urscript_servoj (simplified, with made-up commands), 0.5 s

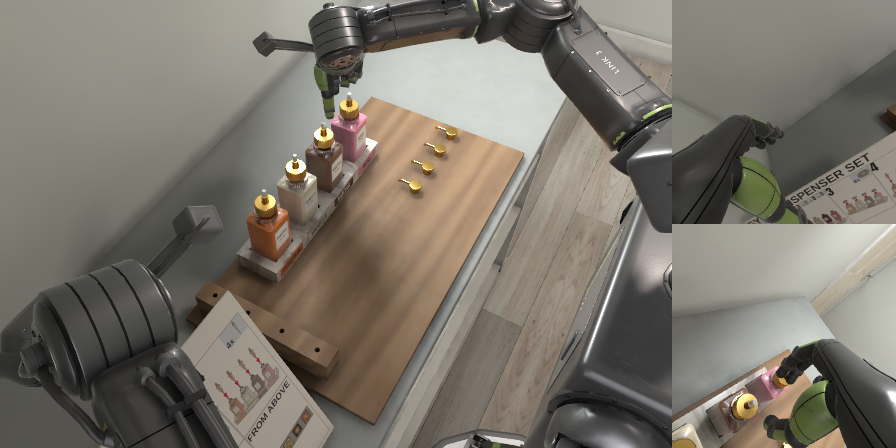R joints 107 31 -101 81 69 -102 105, 586 -244 234, 0 0 -100, 48 -88 0, 45, tips 14 17 124, 24 77 125, 7 77 125, -10 40 65, -21 39 59. L joints -12 125 36 95 112 -70 26, 467 356 411, 0 0 -100, -100 0 0, 96, tips 15 12 123, 21 -106 124, 4 -106 125, -13 -107 122, -28 -104 102. Torso joints 442. Base. Camera 158 455 920, 32 -54 -78, -86 -51 -1
right: servoj([1.8716, 0.5434, -1.7572, 1.4053, 1.2074, -1.7805, 1.8388])
right: rq_move(134)
right: set_thumb([0.014, 0.017, 0.124])
right: set_index([0.024, 0.077, 0.125])
right: set_middle([0.007, 0.077, 0.125])
right: set_ring([-0.010, 0.040, 0.065])
right: set_little([-0.021, 0.039, 0.059])
left: servoj([-0.2160, 2.1831, 0.6234, 1.6563, 1.9481, -1.2266, 0.4456])
left: rq_move(0)
left: set_thumb([0.015, 0.012, 0.123])
left: set_index([0.021, -0.106, 0.124])
left: set_middle([0.004, -0.106, 0.125])
left: set_ring([-0.013, -0.107, 0.122])
left: set_little([-0.028, -0.104, 0.102])
set_torso([0.442])
set_base([0.000, 0.000, 0.0000])

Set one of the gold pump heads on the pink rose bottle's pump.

right: servoj([1.9173, 0.7159, -1.9466, 1.5297, 1.3090, -1.8220, 2.1757])
right: rq_move(135)
right: set_thumb([0.014, 0.016, 0.124])
right: set_ring([-0.010, 0.040, 0.066])
left: servoj([-0.2174, 2.1830, 0.6233, 1.6553, 1.9481, -1.2258, 0.4449])
set_base([0.000, 0.000, 0.0002])
